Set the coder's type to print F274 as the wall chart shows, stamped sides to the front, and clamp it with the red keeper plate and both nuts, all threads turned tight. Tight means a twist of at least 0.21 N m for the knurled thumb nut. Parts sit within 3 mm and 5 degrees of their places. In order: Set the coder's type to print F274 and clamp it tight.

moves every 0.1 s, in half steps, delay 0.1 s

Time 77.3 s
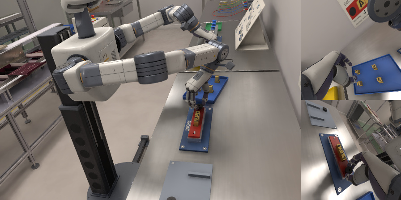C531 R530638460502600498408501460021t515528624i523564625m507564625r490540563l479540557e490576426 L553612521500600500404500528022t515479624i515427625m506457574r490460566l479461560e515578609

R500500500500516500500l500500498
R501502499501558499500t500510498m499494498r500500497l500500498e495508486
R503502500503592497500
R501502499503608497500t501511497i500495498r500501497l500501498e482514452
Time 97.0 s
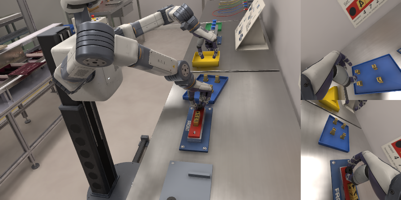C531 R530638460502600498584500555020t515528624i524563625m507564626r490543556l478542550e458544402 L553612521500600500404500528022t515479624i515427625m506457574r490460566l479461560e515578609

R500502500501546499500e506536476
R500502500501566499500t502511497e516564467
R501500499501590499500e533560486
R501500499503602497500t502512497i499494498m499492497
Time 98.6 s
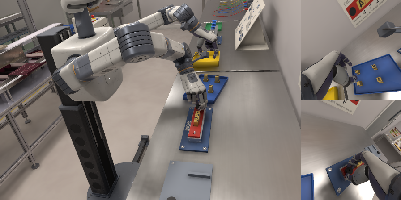C531 R530638460502600498530497405021t515528624i524563625m506564626r490543556l478542550e481555423 L553612521500600500404500528022t515479624i515427625m506457574r490460566l479461560e515578609

Rt500497500i500503500m500503500
Rt500496500i500505500m500505500
Rt500495500i500506500m500506499r500500503l500499501
Rt500498500m500504499r500500504l501498505
Rt501499500i500502500r500499503l500498504
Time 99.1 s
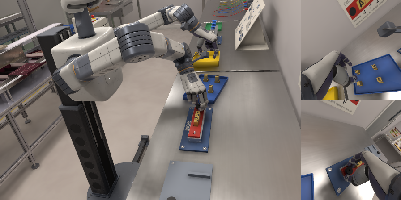C531 R530638460502600498530497405031t514523624i524569625m506570626r490543557l478541551e481555423 L553612521500600500404500528022t515479624i515427625m506457574r490460566l479461560e515578609

Rr500498506l501499506
Rm500499500r500499504l500499504
R500500500500494500500l501500504
R500500500499460501500r500500502l500500502
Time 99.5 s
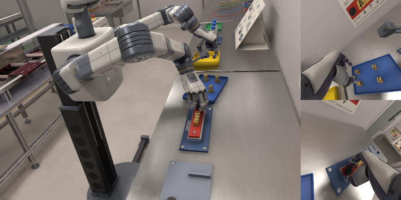C531 R530638460502600498530497405033t515523624i524570625m506571625r490541563l479539557e481555423 L553612521500600500404500528022t515479624i515427625m506457574r490460566l479461560e515578609

R499500499499422501500e466484453
R499500499500400503500l500500501
R499500499500396503500r500499501e444494424
R499500499499396501500
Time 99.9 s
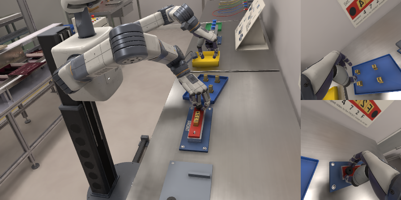C531 R530638460501600498571498430032t515523624i524570625m506570625r490541565l478539559e475553414 L553612521500600500404500528022t515479624i515427625m506457574r490460566l479461560e515578609

R499500499499394501500r500499501e434510422
R500500500499396501500
R499498499499398501500e446498454
R499498499501416501500e463484479
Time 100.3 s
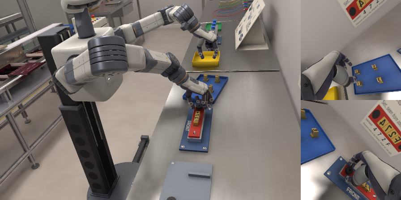C531 R530638460501600497600499499032t515523624i524570625m506570625r490540566l478539560e463554399 L553612521500600500404500528022t515479624i515427625m506457574r490460566l479461560e515579609

R500498500501434501500
R503500500500444500500
R504498499500446500500e492538473
R501500499500444500500e494582454
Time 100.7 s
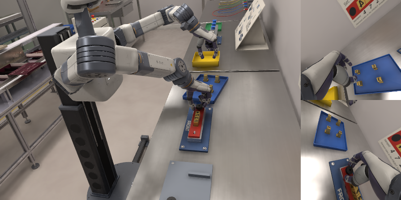C531 R530638460502600497586500550032t515523624i524570625m506570625r490540566l478539560e457552396 L553612521500600500404500528022t515479624i515427625m506457574r490460566l479461560e515578609

R500502497500442500500e498602456
R500502497500440500500e505602469
R501500499499432501500e515590487
R500500500497420503500
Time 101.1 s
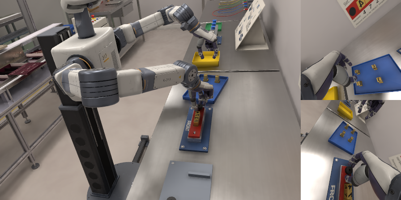C531 R530638460502600498558500581032t515523624i524570625m506570625r490540566l478539560e457571388 L553612521500600500404500528022t515479624i515427625m506457574r490460566l479461560e515578609

R501500501497410503500
R501500501499402501500e558534542
R501502501499396501500
R501500501497394503500e571512568
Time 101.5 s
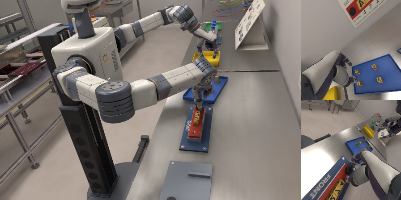C531 R530638459502600498489502599032t515523624i524570625m506570625r490540566l478539560e469584395 L553612521500600500404500528022t515479624i515427625m506457574r490460566l479461560e515579609

R501500501497394503500
R501500501497394503500e567500582
R500502500494396502500
R503500500494396500500e547480576
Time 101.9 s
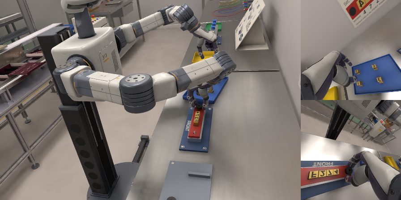C531 R530638460502600500422502563032t515523624i524570625m506570625r490540566l478539560e483585411 L553612521500600500404500528022t515479624i515427625m506457574r490460566l479461560e515578609

R501502501496394501500e539454577
R501498499493394501500e530448570
R501498499493404501500
R501500499496442501500e508482527
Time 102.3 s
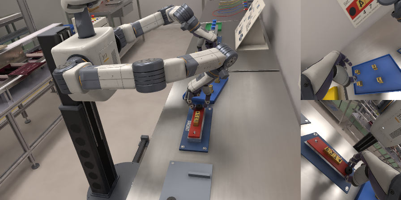C531 R530638460502600500400502499032t515523624i524570625m506570625r490540566l478539560e488578422 L553612521500600500404500528022t515479624i515427625m506457574r490460566l479461560e515578609

hold
hold
R501500499499500499500
R500500500t500505500i500495500m500495500
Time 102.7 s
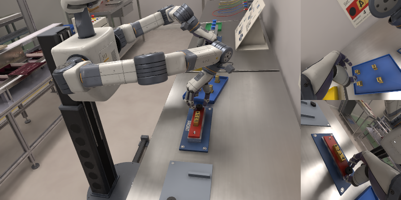C531 R530638460501600499403501474032t515523624i524570625m506570625r490540566l478539560e489576425 L553612521500600500404500528022t515479624i515427625m506457574r490460566l479461560e515578609

hold
Ri500495500m500495500
Rt500504500i500495500m500495500
Rt500504500i500495500m499500500
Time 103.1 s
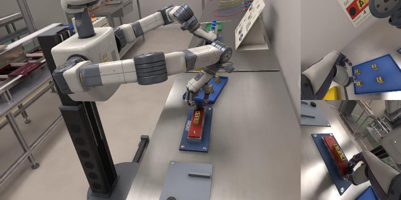C531 R530638460502600498403501474024t515527624i524566625m506566625r490540566l478539560e489576425 L553612521500600500404500528022t515479624i515427625m506457574r490460566l479461560e515578609

Rt500500499i500499500m500499500
Rt500505499i499497499m500497499r500500499l500500499
Rt501510497i499495498m500494498r500500497l501500497
hold
Rt501510498m500494498r500500497
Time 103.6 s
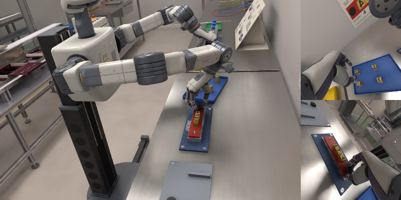C531 R530638460502600498403501474021t515529624i524563625m506565625r490540564l479539558e489576425 L553612521500600500404500528022t515479624i515427625m506457574r490460566l479461560e515578609

R500500500500510500500i499495499r500500497l501500498
R500500500501546499500l501500498
R501500499501584499500r500500497l500500498e484512464
R501500499501602499500r500500497l500500498
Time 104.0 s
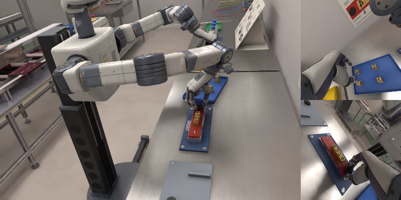C531 R530638460502600498401502488020t515529624i524564626m507565625r490540561l479539556e489577423 L553612521500600500404500528022t515479624i515427625m506457574r490460566l479461560e515578609

R500500500503606497500e467504436
R500500500503606497500t501511497i499493498m499492497r500501497l500501498
R500500500503606497500t501513496l500501498e446494422
R501500499503604497500t501514496
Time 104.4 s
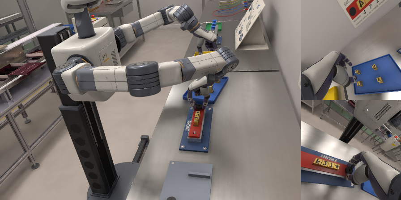C531 R530638460502600498420503560020t515529624i524563626m506565626r490540558l479540553e482579411 L553612521500600500404500528022t515479624i515427625m506457574r490460566l479461560e515578609

R501500499502604496500r500501499l500501499e435486427
R500500500502606496500m500492497l500501499
R500500500503604495500i498493498r499502499e430468442
R501500499504602496500
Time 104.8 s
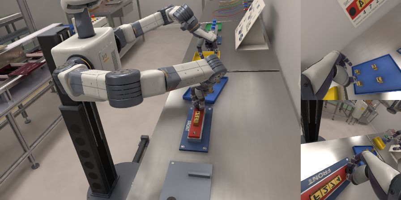C531 R530638460501600497485503599020t515529624i524563626m506564625r490541557l478541551e469576396 L553612521500600500404500528022t515479624i515427625m506457574r490460566l479461560e515579609

R501500499503596497500e449436479
R500500500503584497500
R500500500502568496500
R501500501500560497500e495404545
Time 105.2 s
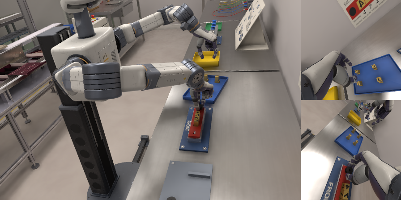C531 R530638460501600498552501585020t515529624i524563626m506564625r490542556l478541551e458564391 L553612521500600500404500528022t515479624i515427625m506457574r490460566l479461560e515578609

R501500501500554500500e505382575
R501500499500544500500e509392586
R501500499500538500500e505434560
R499500499501534499500e503474527
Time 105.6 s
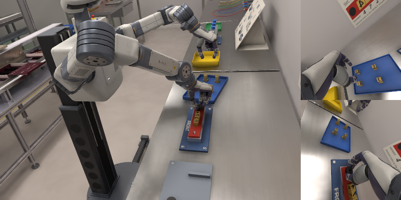C531 R530638460502600498581500559020t515529624i523563626m506564625r490542556l478541551e459542404 L553612521500600500404500528022t515479624i515427625m506457574r490460566l479461560e515578609

R499500499501534499500e501504499
R501500499500534500500e501526477
R501500499500536500500e502542466
R500500500501556499500e513554467
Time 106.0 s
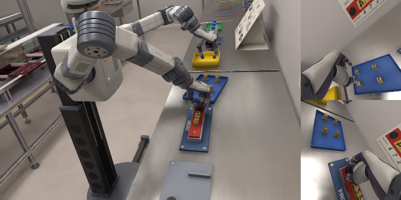C531 R530638460502600498593499538020t514529624i523563626m506565626r490542556l478541551e459541405 L553612521500600500404500528022t515479624i515427625m506457574r490460566l479461560e515578609

R500500500503582497500e530566476
R501500499502596496500e548558503
R501500499500602497500
R501500499501606499500
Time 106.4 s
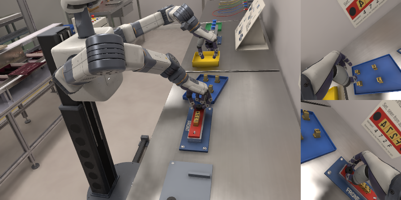C531 R530638460502600499597498476020t515529624i524563626m506564626r490542556l478541551e468554404 L553612521500600500404500528022t515479624i515427625m506457574r490460566l479461560e515578609

R500500500501606499500e562498579
R500500500501604499500
R500500500501606499500e551510575
R500500500500574500500
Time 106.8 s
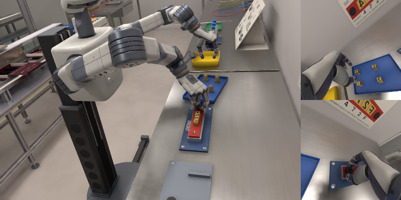C531 R530638460502600499552498414020t514529624i523563626m506564626r490543556l478541551e480556419 L553612521500600500404500528022t515479624i515427625m506457574r490460566l479461560e515578609

R500500500499532501500
hold
hold
Rt503512497
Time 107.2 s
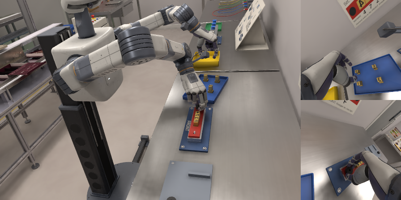C531 R530638460502600498530498405020t514529624i523563626m506565626r490543556l478541551e482556422 L553612521500600500404500528022t515479624i515427625m506457574r490460566l479461560e515578609

Rt501505499i500497499m500497499
Rt500499500i500501500m500501500
Rt500497500i500503500m500503500
Rt500496500i500505500m500505500
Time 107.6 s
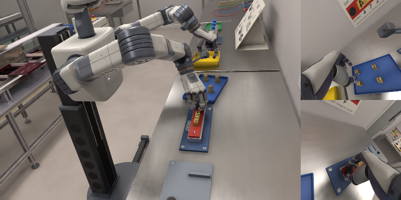C531 R530638460502600498530498405022t514528624i524564626m506566626r490543556l478541551e482556422 L553612521500600500404500528022t515479624i515427625m506457574r490460566l479461560e515578609

Rt500495500i500507500m500505500r500498502l500499502
Rt500497500i500505500r500498506l501498505
Ri500502500m500501500r500500505l500499504
Rr500500503
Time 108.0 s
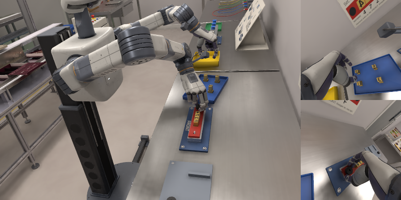C531 R530638460502600498530498405032t514524624i524570626m506571626r490541558l478540553e482556422 L553612521500600500404500528022t515479624i515427625m506457574r490460566l479461560e515578609

Rt501500500r500500502l500500502
Rr500500502
R500500500500470500500r500500502
R500500500499426501500r500500502l501500502
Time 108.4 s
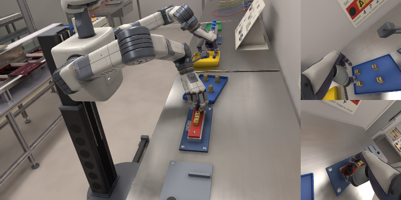C531 R530638460502600498532498405032t515523624i524570626m506571626r490541563l478540557e482556422 L553612521500600500404500528022t515479624i515427625m506457574r490460566l479461560e515578609

R497500497499400501500r500500502e453486435
R497500497499392501500r500500502
R499498499499392501500l500500501e435502418
R500500500499394501500r500499501
